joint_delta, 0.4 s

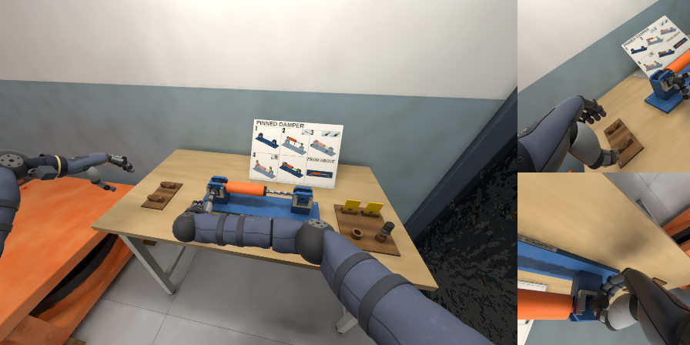R joints 66 -15 -90 71 8 -77 -67, 598 192 103, 99 -12 3, 8 41 -91, 16, tips 15 32 124, 24 64 125, 5 62 125, -10 43 56, -22 42 51. L joints 31 57 6 81 85 -74 -27, 580 479 202, 26 -25 -93, -88 34 -34, 62, tips 15 -9 124, 21 -86 125, 4 -85 125, -13 -86 121, -27 -88 109. Torso joints 663. Head 1 37. Camera 137 2 569, 80 2 -60, 2 -100 0

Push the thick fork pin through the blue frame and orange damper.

R505502505477504524491485t501520493i498488496m500490496r500499500l500500500 L501500499499500500500500t500500500i500499500m500500500r500500500
